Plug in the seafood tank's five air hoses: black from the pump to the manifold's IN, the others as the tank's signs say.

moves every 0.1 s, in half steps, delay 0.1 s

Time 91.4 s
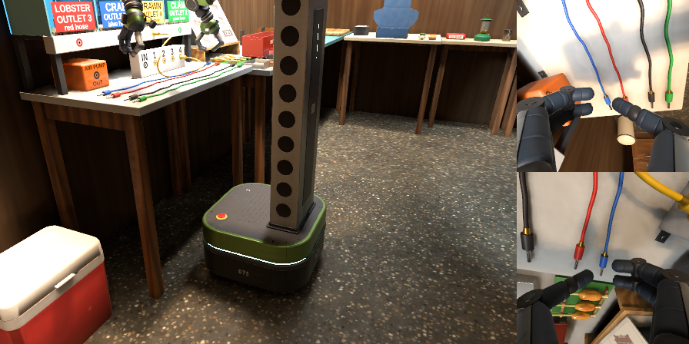C525 R439559726489597520401490497024t500479629i512520630m488520630e499474678 L389546585477597497570515430023t500520630i512481630m488480630e470475569

R494532522502542499500 L439578438495458498500
R494530517502540499500 L440580451496460500500
R495528515500534500500 L445576464496464500500
R495522510500526500500 L458560476496472501500
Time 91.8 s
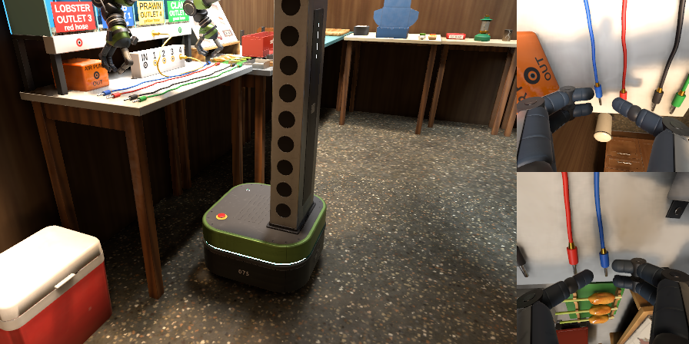C525 R438565731495597523403490523024t500479629i512520630m488520630e491471683 L379559573481598489586511450023t500520630i512481630m488480630e454473572

R496516506500520500500 L472542483498478501500
L486522491
hold
L502502499
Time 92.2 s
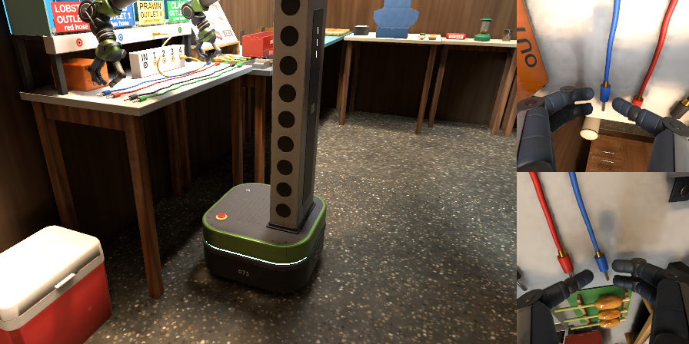C525 R437569732499597523407490536024t500479629i512520630m488520630e486470687 L372568570483597485592510463023t500520630i512481630m488480630e440469573

hold
hold
hold
hold
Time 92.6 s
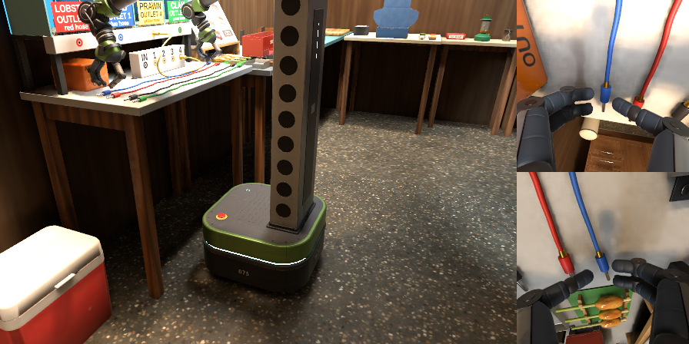C525 R437568732499597523407490536024t500479629i512520630m488520630e486469687 L372569570483597485593511464023t500520630i512481630m488480630e439469573

hold
hold
L504498500
hold
hold
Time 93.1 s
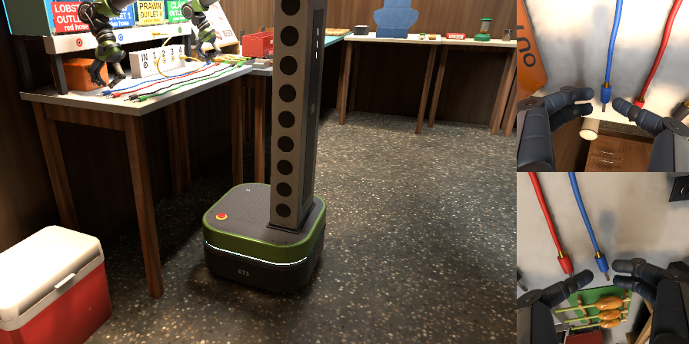C525 R437568732499597523407490536024t500479629i512520630m488520630e486469687 L372569570483597485593511464023t500520630i512481630m488480630e439469574

hold
R499504496501486502500 L502506499500498500500
R493508494501472502500 L504514500500496500500
R494514491501468502500 L504520500
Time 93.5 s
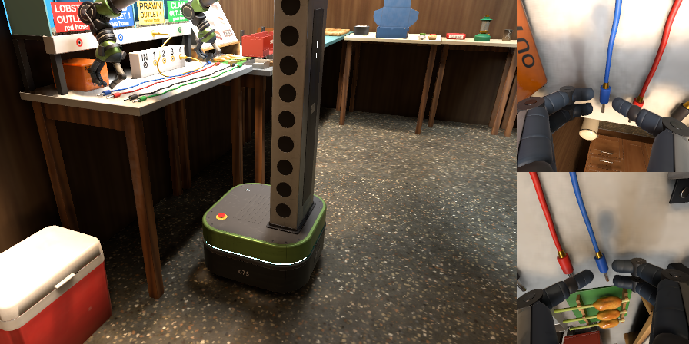C525 R436569732497597523406490532024t500479629i512520630m488520630e486470687 L372569570483597484593510464023t500520630i512481630m488480630e439469574

R498520494501476502500 L504522500500496500500
R500524496 L502520499
R500526500500494500500 L500518500
R500522500 L502514499
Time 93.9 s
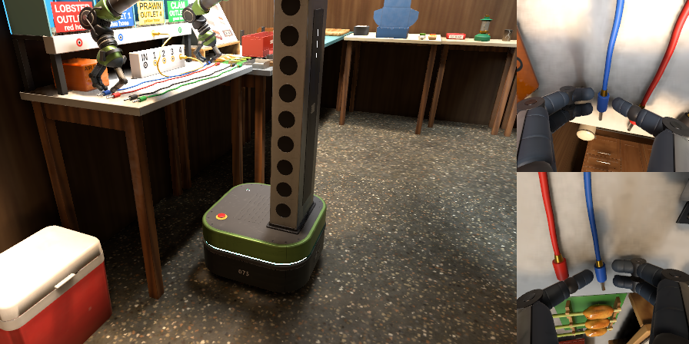C525 R435573731493597523402489519024t500479629i512520630m488520630e486470686 L373573570483597484594510466023t500520630i512481630m488480630e436468574

R502518499 L503512501
hold
hold
Rt500499502
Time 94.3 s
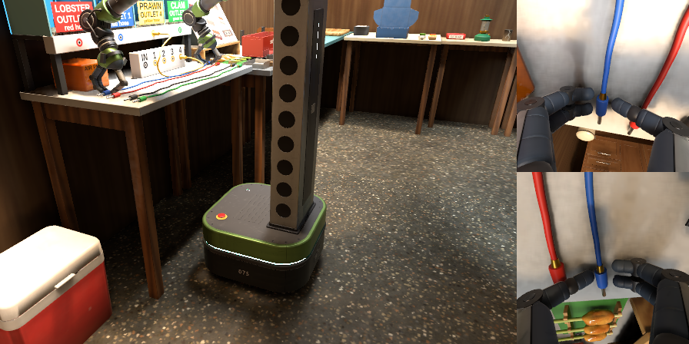C525 R436575731494597523402489518022t500481628i512520630m488520630e483468687 L373575570484597484594510466022t500519628i512481630m488480630e433467574

hold
Rt500498503 Lt500502502
Rt500501502i500496500m500496500 Lt500498502i500504500m500504500
Rt500503502i500495500m500495500 Lt500497501i500505500m500505500
Lt500497501
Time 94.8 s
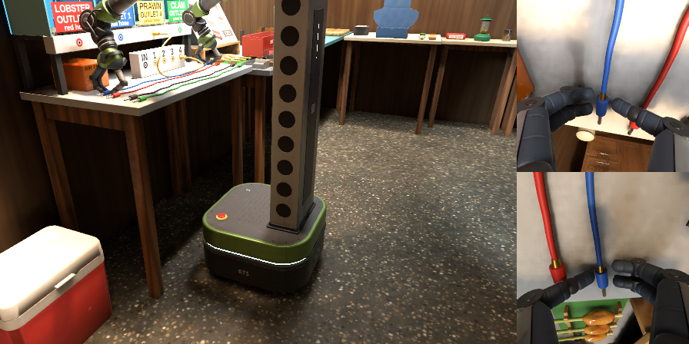C525 R436575731494597523402490518021t500481628i512519630m488519630e483468688 L373575570484597484594510466021t500519628i512481630m488481630e433466575

Rt500503501i500495500m500495500 Lt500496501i500505500m500505500
R498504501t500503501i500495500m500495500 L500504500i500505500m500505500
Rt500498501i500495500m500498500 Lt500497501i500505500m500500501
Ri500495500m500501500 Lt500502501i500505500m500499500
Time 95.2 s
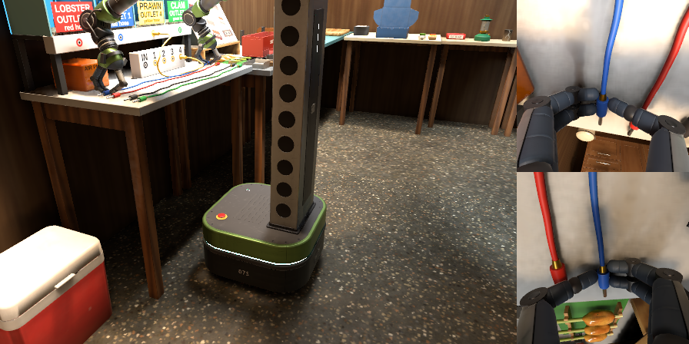C525 R436575731494597523402490518011t500486628i512513630m488514631e483468688 L373575570484597484594510466011t500514628i512487630m488486631e433466575

Rt500500501i500500499m500499499 Lt500500501i500500499m500502499
Rt500503500i500500499m500497499 Lt500498499i500502498m500504498
Rt500505499i500499499m500495498 Lt500495498i500503498m500506498
Ri500497499
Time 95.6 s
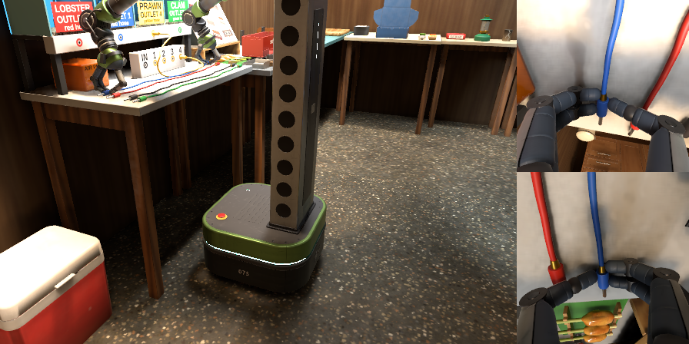C525 R435575731494597523402490518011t500485628i512512630m488514630e483468688 L373575570484597484594510466010t500514628i512488630m488486631e433467575

Lm500505498
hold
hold
R502494499t500509495i500492496m500491496 L502494499t500490495i500508496m500509495
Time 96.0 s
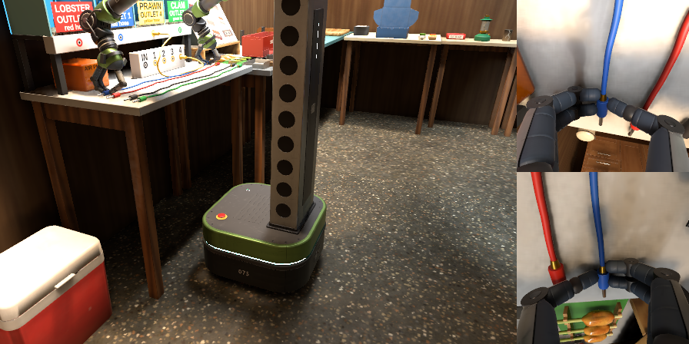C525 R435575731494597523402489518009t500486627i512512630m488513630e483468688 L373575570484597484594510466009t500513628i512489630m488487631e433467575

R501482497t500517488i500486492m500485491 L504482500500502500500t500483488i500514492m500516491
R507462491500492500500t500522482i500482488m500481487 L512468504501510502500t500478482i500519488m500520487
R516444481501482502500t500518486i500484490m500483489 L524458512501518502500t500481486i500516490m500518489
R523430472501468502500t500514491i500487492m500485492 L534454521501528502500t500486491i500514492m500515492
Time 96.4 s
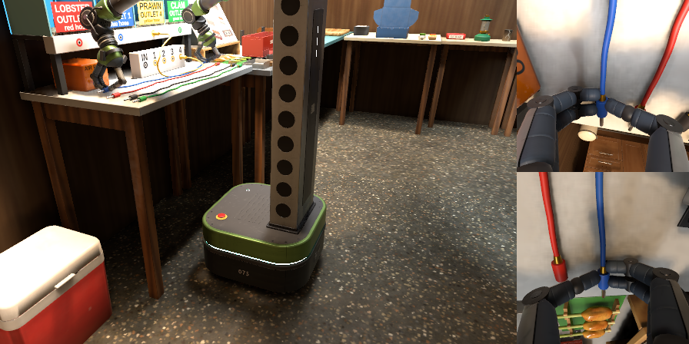C525 R435573731494597522402490517006t500489626i512511630m488513630e486470686 L373573570483597484593510465006t500511626i512489630m488487630e437468574

R527422466499460503500t500515491i500485491m500484491 L535452529503536501500t500485490i500516490m500517490
R526418462498454501500t500517489i500483490m500482489 L533454534503542501500
R523418461500454500500t500519486i500481488m500480487 L529456540503544501500t500487492i500514492m500515491
R518424454500452500500 L524460544503544501500
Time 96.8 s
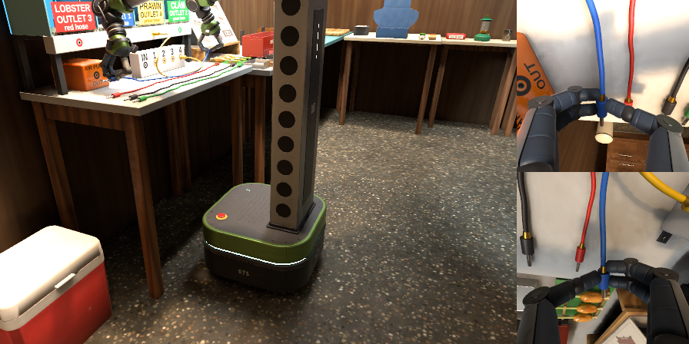C525 R440558724487597519401488492006t500490625i512511630m488513631e501474677 L379564576479597490582512444006t500511625i512489630m488487631e452473573

R515430445500452500500 L521462548503544501500
R510440434498452501500 L519464548503544501500
R503450426498452501500 L517464549503544501500
R496466420499452503500 L516464552503542501500
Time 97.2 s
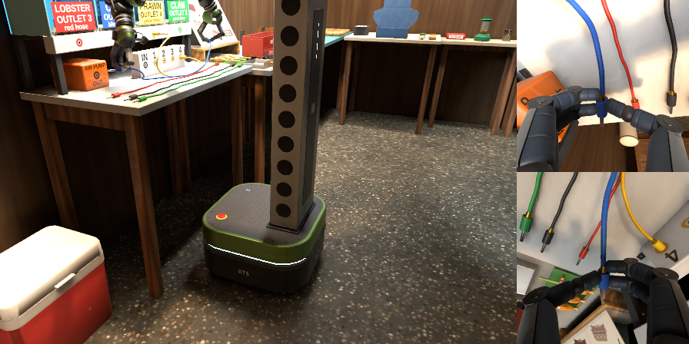C525 R441546714482597515407488464005t500490625i512511630m488513631e514475671 L382557584477597498564513424006t500511626i512489630m488487631e461474572

R490478416499452503500t500517488i500482489m500481488 L516466552504542500500
R485492412498452501500t500515491i500484491m500483490 L513466555504544500500
R480500411498454501500t500513493i500486492m500485492 L513468555504544500500
R473510416498454501500t500515490i500484490m500483490 L511468556503544503500
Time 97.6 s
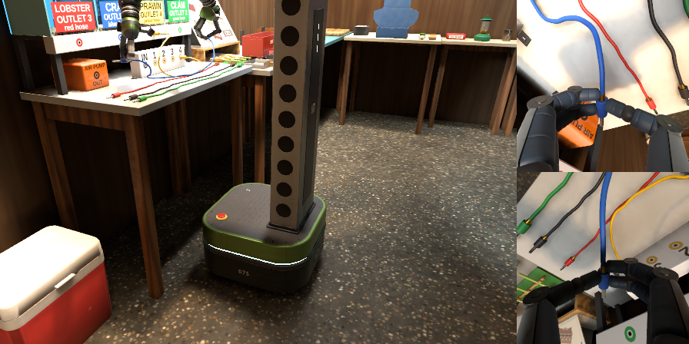C525 R439543699478597508422488439006t500490625i512511631m488513631e521474669 L385551594477597506542515410006t500511626i512489630m488487631e466474571

R468520420499452503500t500513492i500486491m500485491 L510470554503544503500
R460532432498452501500t500515490i500485490m500484490 L509472555503544501500
R455544445498452501500i500484490m500483490 L507472557504542500500
R448556467498454501500t500518487i500482488m500481488 L504472559504542500500
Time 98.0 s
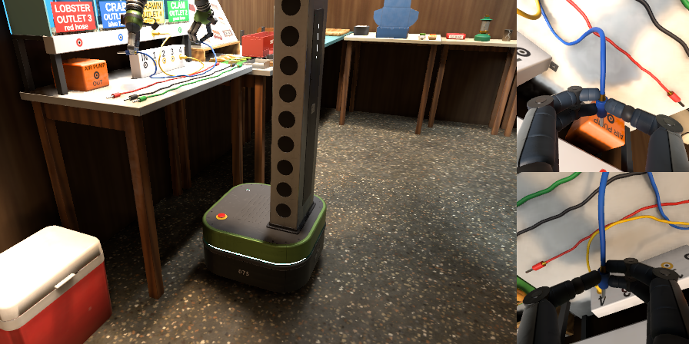C525 R433547685476597501443487419006t500490625i512511631m488513631e521474671 L387546604479597513516517403006t500511626i512489631m488487631e469475570

R444564483499454503500t500519485i500480486m500479486 L504472559503544501500
R438566486497458503500 L500474560503544501500
R433564473499464503500 L500474560503544501500
R433550440498478501500i500480487 L497476559505542502500
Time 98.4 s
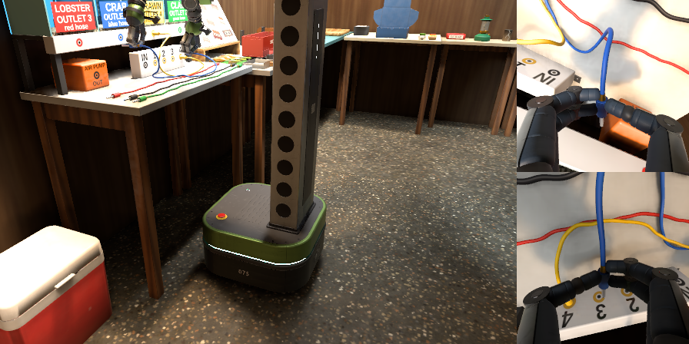C525 R422558681476597494467486407005t500490625i512511631m488513631e513475671 L387541615483597520490518402006t500511626i512489631m488487631e468475571

R434534410 L495478558505542502500
R444518395 L489484554504540500500
R454508400 L486488546503536501500
R468504420 L486492536503528501500
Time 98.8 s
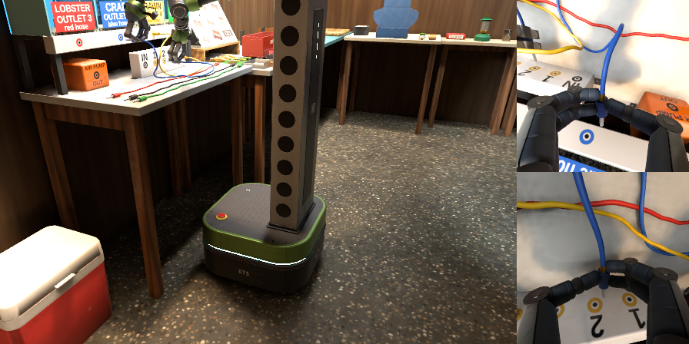C525 R411564667477597492473486405005t500490625i512511631m488513631e498474669 L386538625488596526466520408006t500511626i512489631m488487631e466474573

R477504442t500517489i500483489m500482489 L488496524503520501500
R489502468t500514492i500485491m500484491 L493498516
Rt500513492i500486491 L498498507
hold
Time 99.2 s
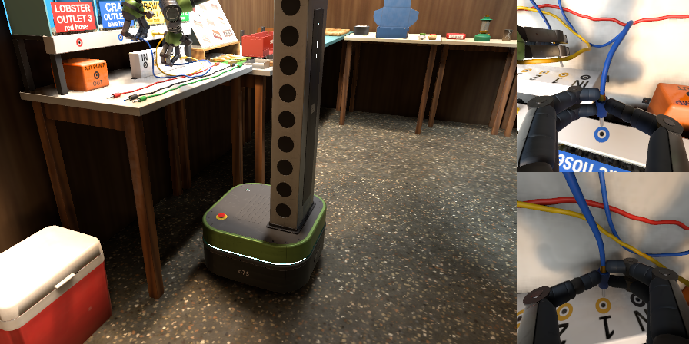C525 R406565657477597492473486405006t500489626i512511631m488513631e490472665 L383537629491596528455521413006t500511626i512489631m488487631e464474575

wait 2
R502500499
hold
R493500503501500504500 L492498501
R477498511505502507500 L477498507499498498500
